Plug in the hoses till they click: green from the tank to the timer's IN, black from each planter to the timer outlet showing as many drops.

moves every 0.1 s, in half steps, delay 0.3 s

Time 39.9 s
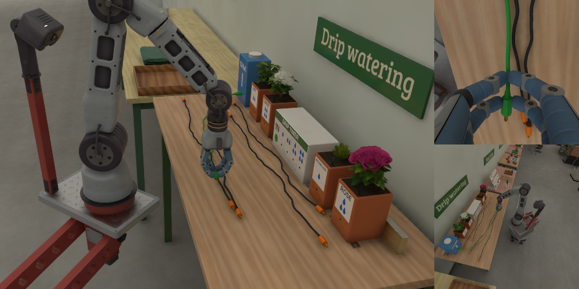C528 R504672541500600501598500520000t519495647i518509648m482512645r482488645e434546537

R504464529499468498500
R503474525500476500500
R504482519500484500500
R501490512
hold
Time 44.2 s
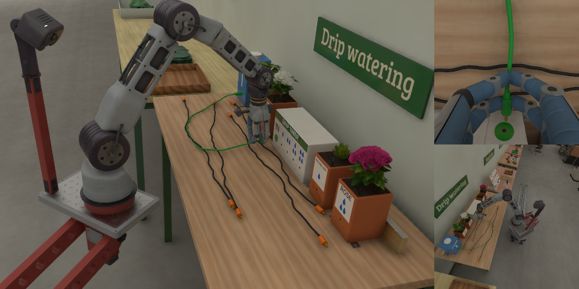C528 R544680609507600503470500596000t519498646i518508647m482512645r482488645e473564568

R510500500
R511500502
R511498502
R511500502
R510500503
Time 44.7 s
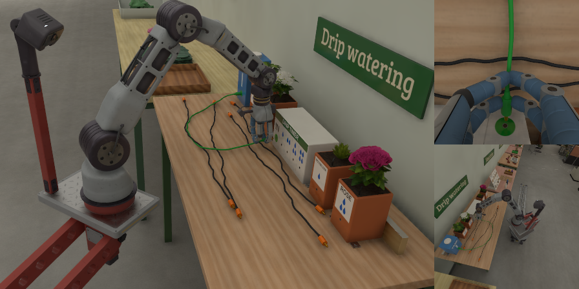C528 R547680610507600502470500596000t519499645i518508647m482512645r482488645e474566568

R510500503
R510496503
R511494502
R512494503
R512494503
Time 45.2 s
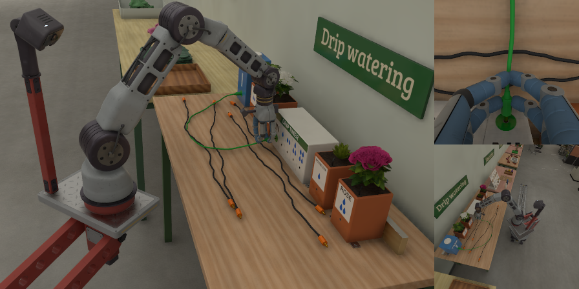C528 R550680610507600502470500596000t519499645i518508647m482512645r482488645e476567569

R513492505
R513492505
R516492506
R518494504
R521494505
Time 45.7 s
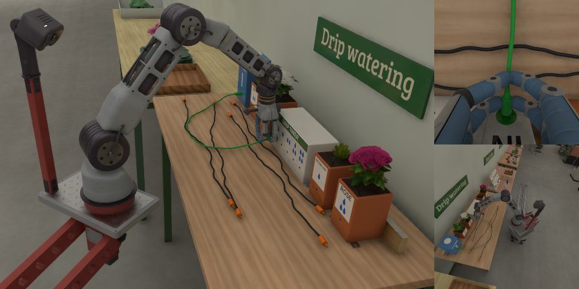C528 R551679610506600502470500596000t519499645i518508647m482512645r482488645e477568569

R518496504
hold
hold
R508496504
R504496502
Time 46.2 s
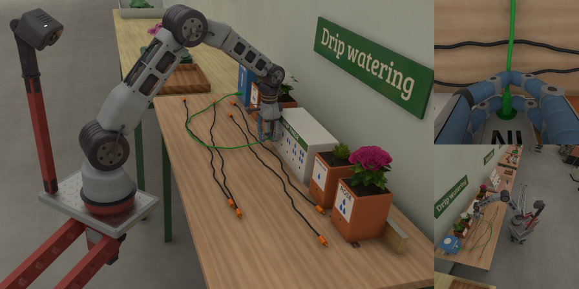C528 R553678611505600502470500595000t519499645i518508647m482512645r482487645e479569570

R498496501
R497496500500500497500
R497496500
hold
hold
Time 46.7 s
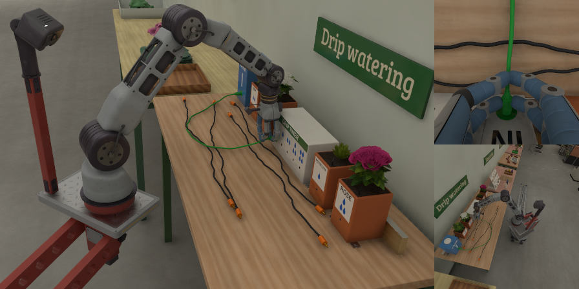C528 R553678611506600502470500596000t519499645i518508647m482512645r482487645e478568569

Rt500525483i500460470m500463476r500536477
R500496500t500508493i500479486m500480489r500520489
Rt500487500i500504497m500501499r500499499
Rt500480501i500514499m500510501r500491501
Rt499479503i500517501m500511501r500491501
Rt499488502i500513502r500492501
Rt500497501i500504501m500503501r500497501
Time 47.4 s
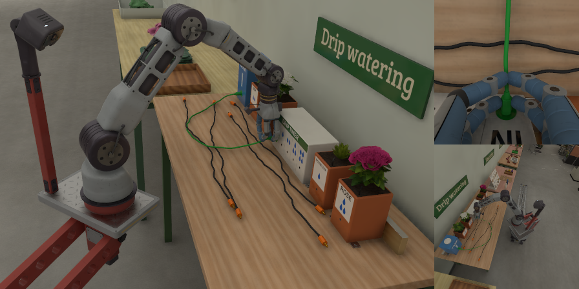C528 R553678611507600502470500596000t519493644i518508645m482514645r482485646e478568569

R496496501t500501500
R489488505m500499500r500501500
R477480516500498500500
R466474534500496500500
R458476547498488501500
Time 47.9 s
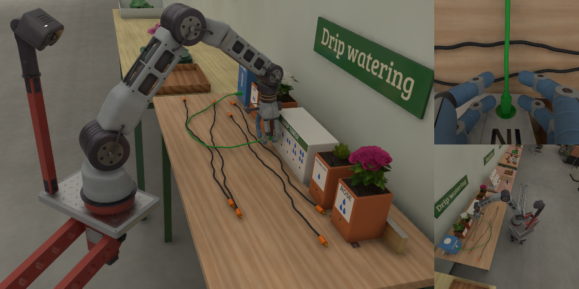C528 R552677611507600502470500596029t518477647i518522647m482523647r482477647e477568569

R456480559500474503500
R460488561500464503500
R465492557500460503500
R470498554500460503500
R472498550500460503500
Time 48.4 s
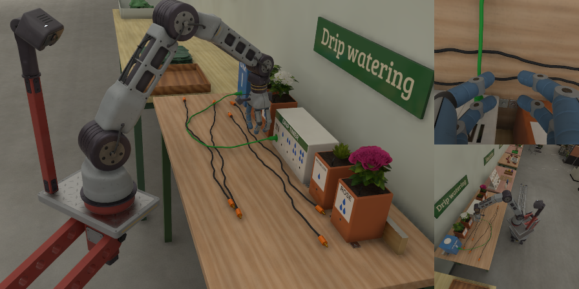C528 R543672622506600503459500591029t518478647i518522647m482522647r482478647e472565572

R473500549498460504500
R477500546497462502500
R479502547498462501500
R479500547498460501500
R481500546500460503500
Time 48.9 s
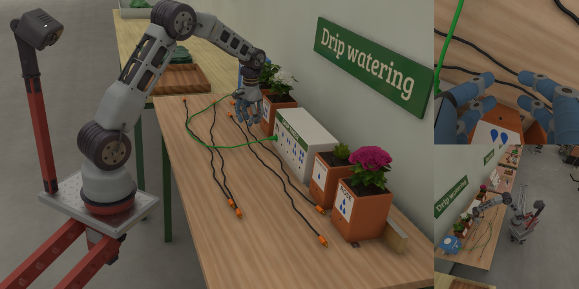C528 R536671635503600502430500571029t518478647i518522647m482522647r482478647e470567578

R481500546498460501500
R481500546498460501500
R479500547498460501500
R482502547497460502500
R482502550498460501500
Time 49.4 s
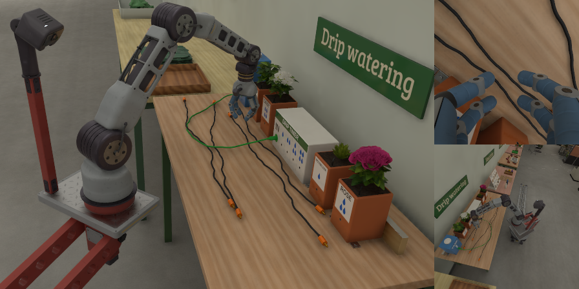C528 R531671646501600501410500544029t518478647i518522647m482522647r482478647e469570584

R483506552498460501500
R481508553497462500500
R481512556497462500500
R480516561497460500500
R483518559498464501500
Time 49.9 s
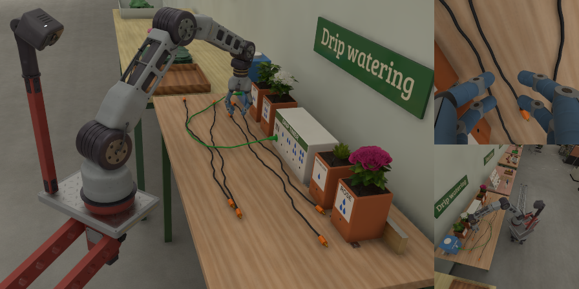C528 R527672659500600499400500510029t518478647i518522647m482522647r482478647e469575592

R485522558498468501500
R488520545500476500500
R491520536499486498500
R497512520500494500500
R499506508500498500500
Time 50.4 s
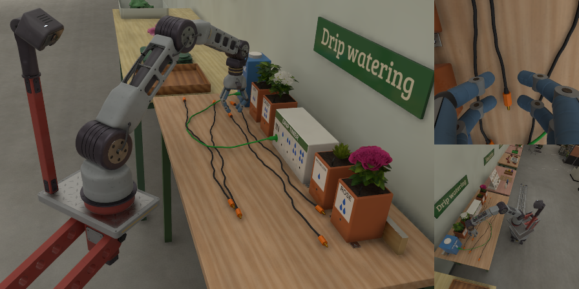C528 R522676673500600496402499479029t518478647i518522647m482522647r482478647e469583602

R498500501
hold
hold
R502508499500498500500
R504516499
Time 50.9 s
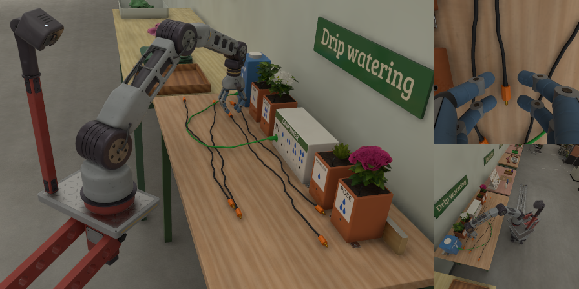C528 R522678677501600496403500475029t518478647i518522647m482522647r482478647e469587606

R504530499500496500500
R503538500
R502538499
R502526499
R500514500
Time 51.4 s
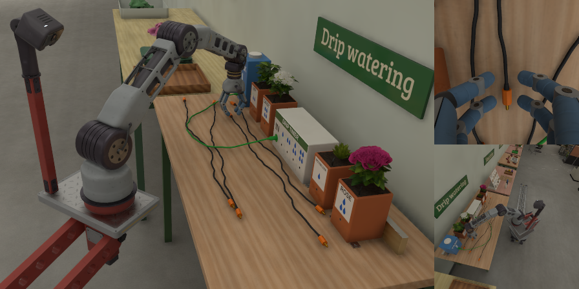C528 R522682677501600496404500473029t518478647i518522647m482522647r482478647e470588606

R500508500
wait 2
Rt500504500i500496500m500496500r500503500
Rt500505500i500495500m500495500r500505500
Rt500505500i500495500m500495500
Rt500505500i500494500m500495500r500504500
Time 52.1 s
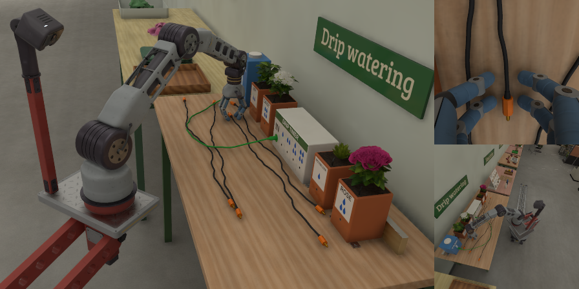C528 R522687677501600497404500473029t518478647i518522647m482522647r482478646e471590607

Rt500505500i500494500m500495500r500504500
R500504500t500505500i500494500m500495500r500504500
Rt500505500i500494500m500495500r500504500
Rt500505500i500494500m500498500r500504500
Rt500505500i500494500m500500499r500499500
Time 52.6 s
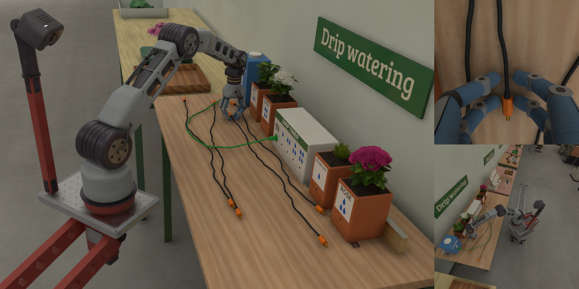C528 R522687677501600497404500473013t518486647i518515647m482516647r482483646e471590607

Rt500505500i500495500m500500499r500499500
Rt500506500i500493499
Rt500507499i500492499m500501500
Rt500508496i500489495m500492497r500508497
Rt500520489i500471483m500474488r500526488
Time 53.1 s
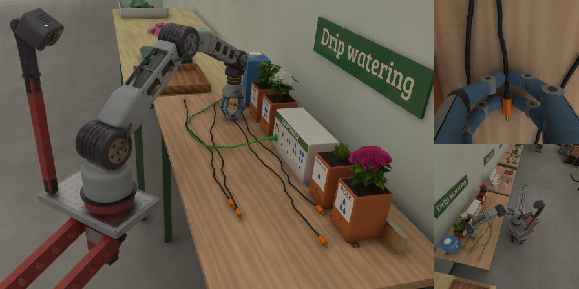C528 R522687677501600497404500473000t518492647i518508648m482515646r482485646e471590607

Rt500531480i500458469m500461477r500539476
Rt500533477i500454463m500458472r500542472
Rm500459472r500541472
hold
R500504500
